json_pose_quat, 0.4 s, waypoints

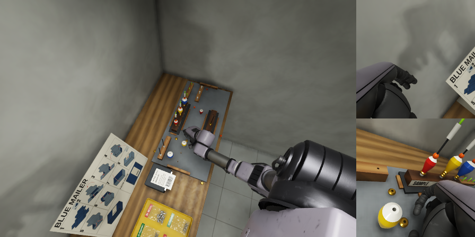R 374 -415 34, 2 8 -100, 89 -46 -2, 13, tips 15 27 108, 23 66 110, 5 43 74, -11 40 66, -27 38 59. L 450 340 395, 0 0 -100, -100 0 0, 96, tips 15 12 123, 26 -105 124, 5 -106 125, -16 -106 122, -40 -102 103. Base. Head -54 60. Camera 199 -54 987, 29 -40 -87, -81 -58 0
{"right": {"position": [0.374, -0.415, 0.034], "rotation": [0.029, -0.853, -0.521, -0.029], "gripper": 0.013, "thumb": [0.015, 0.027, 0.108], "index": [0.023, 0.066, 0.110], "middle": [0.005, 0.043, 0.074], "ring": [-0.011, 0.040, 0.066], "little": [-0.027, 0.038, 0.059]}, "left": {"position": [0.450, 0.340, 0.395], "rotation": [0.000, -0.707, 0.707, 0.000], "gripper": 0.096, "thumb": [0.015, 0.012, 0.123], "index": [0.026, -0.105, 0.124], "middle": [0.005, -0.106, 0.125], "ring": [-0.016, -0.106, 0.122], "little": [-0.040, -0.102, 0.103]}, "base": [0.000, 0.000, 0.000], "head": [-0.948, 1.052]}

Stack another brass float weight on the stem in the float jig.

{"right": {"position": [0.380, -0.403, 0.021], "rotation": [0.029, -0.853, -0.520, -0.029], "index": [0.022, 0.066, 0.110], "middle": [0.005, 0.044, 0.073], "ring": [-0.011, 0.040, 0.065], "little": [-0.027, 0.038, 0.060]}, "left": {"position": [0.450, 0.340, 0.396]}}
